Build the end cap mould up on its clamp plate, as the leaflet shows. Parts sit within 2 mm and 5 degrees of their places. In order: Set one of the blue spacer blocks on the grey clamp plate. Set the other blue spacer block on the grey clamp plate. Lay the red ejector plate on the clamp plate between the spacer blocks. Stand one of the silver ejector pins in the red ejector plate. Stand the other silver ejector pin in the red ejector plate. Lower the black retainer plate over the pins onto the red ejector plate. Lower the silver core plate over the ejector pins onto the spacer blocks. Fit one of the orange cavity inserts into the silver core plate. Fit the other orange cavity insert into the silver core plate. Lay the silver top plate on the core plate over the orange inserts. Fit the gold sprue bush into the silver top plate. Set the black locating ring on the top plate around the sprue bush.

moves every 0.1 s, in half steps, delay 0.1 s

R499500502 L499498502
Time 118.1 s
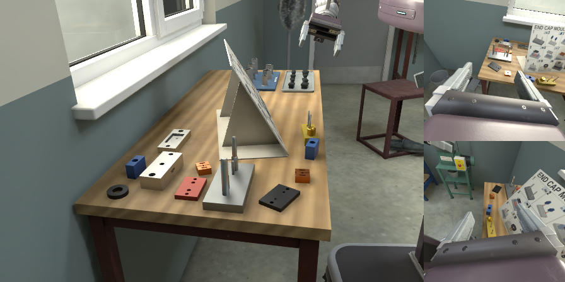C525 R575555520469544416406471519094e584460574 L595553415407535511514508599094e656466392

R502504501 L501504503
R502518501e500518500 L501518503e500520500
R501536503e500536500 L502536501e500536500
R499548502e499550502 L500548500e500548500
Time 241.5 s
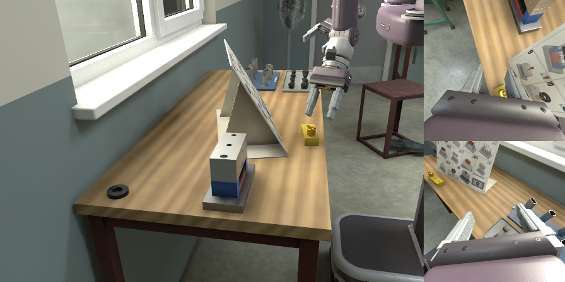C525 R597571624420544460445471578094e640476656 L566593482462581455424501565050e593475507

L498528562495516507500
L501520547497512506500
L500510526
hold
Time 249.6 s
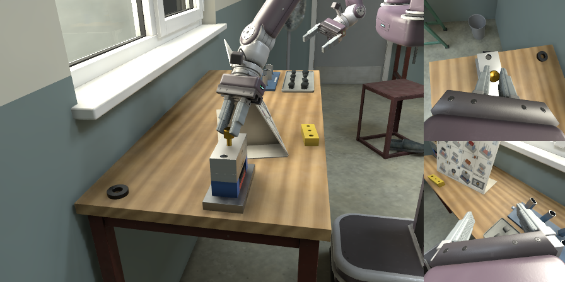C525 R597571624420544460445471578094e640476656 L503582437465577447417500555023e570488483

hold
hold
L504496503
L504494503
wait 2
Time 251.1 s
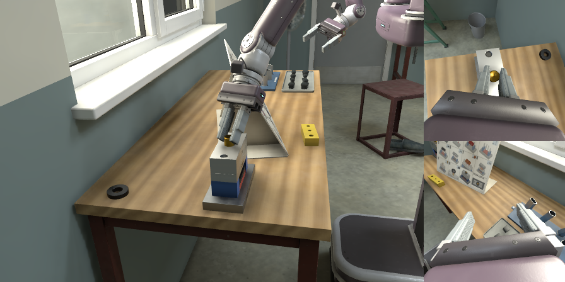C525 R597570623420544460445471578094e640476656 L503587437465577447417500555023e570492483

L502500500500500500515
hold
hold
L502498500
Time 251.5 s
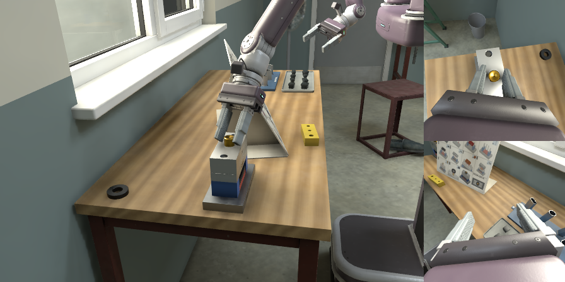C525 R597571624420544460445471578094e640476656 L503587437465577447417500555038e570493483

L504496501
L504480501
L502462500
L502446500500502500500
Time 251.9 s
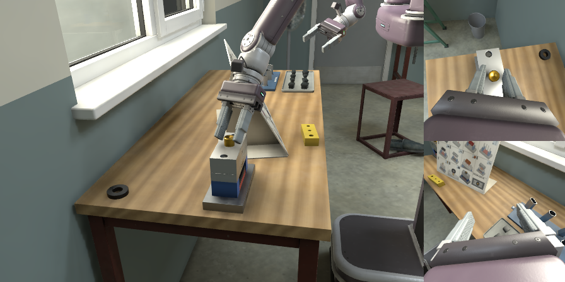C525 R597571624420544460445471578094e640476656 L503585437465577447417500555038e570491483

L501438504500502500540
L501426508500506500500
L500420514500512498500
L500420514500514500500
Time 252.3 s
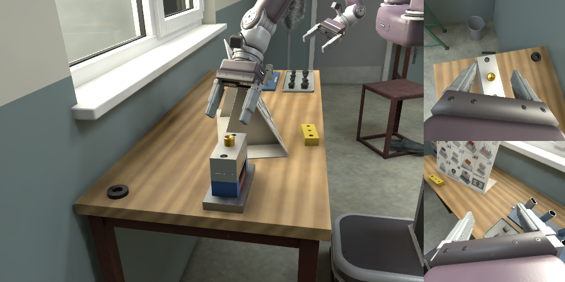C525 R597571624420544460445471578094e640476656 L503571438463577448419500558078e572481484

L500430514502512500500
L496440510502510500500
L495454507500506500500
L497474504500504500500
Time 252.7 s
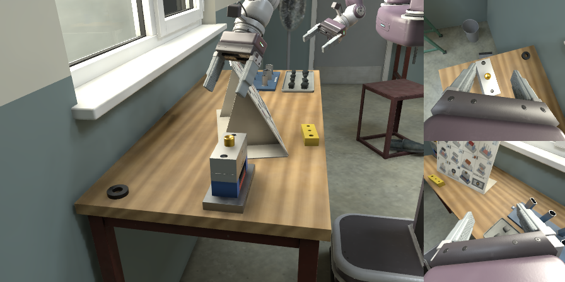C525 R597571624420544460445471578094e640476656 L502558441459577452424500565078e577470485

L502490502
hold
hold
L502498500 B503501500
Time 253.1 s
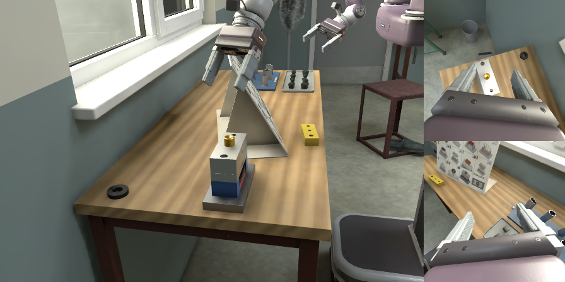C525 R597571624420544460445471578094e640476656 L502556441458577452425500566078e577467486

B511505500
B523510500
B535514500
B545518501
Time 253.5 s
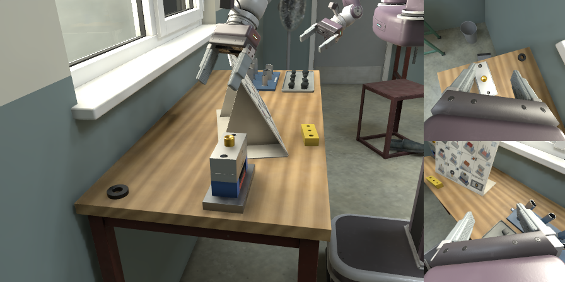C525 R592570623419544460445471578094e635476656 L496555441458577452425499566078e573468485

B553522501
B558525501
B562526500
B561526501
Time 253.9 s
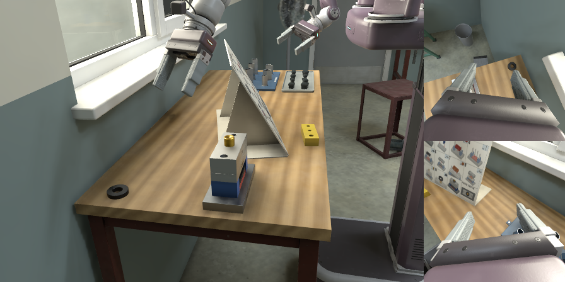C525 R566571619420544460445471578094e613476652 L471556437458577452424500565078e550468482

B559525501
B554523501
B547519500
B537515500
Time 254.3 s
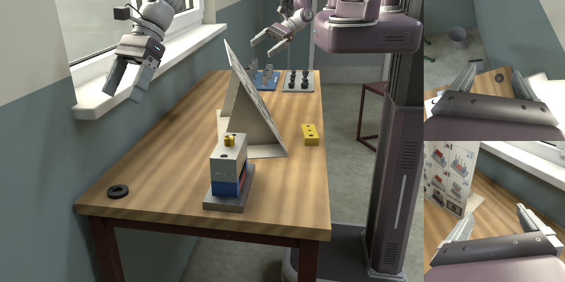C525 R542571615420544459444471578094e587476649 L448556433459577452424500565078e524467478

B525510500
B514506500
hold
hold
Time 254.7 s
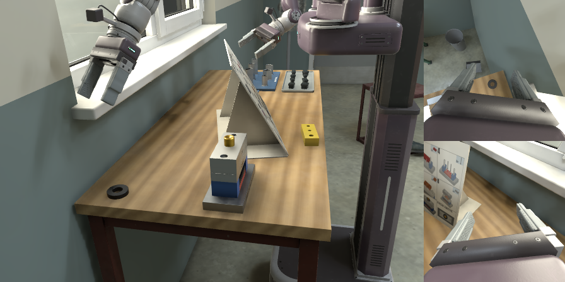C525 R530571614420544459445471578094e575476647 L436556431459577452424500565078e512467476

hold
hold
hold
hold
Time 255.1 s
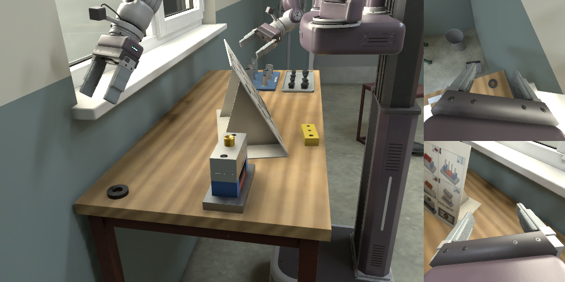C525 R531570614420544459445471578094e574476647 L437556431458577452424500565078e512468476

hold
hold
hold
hold
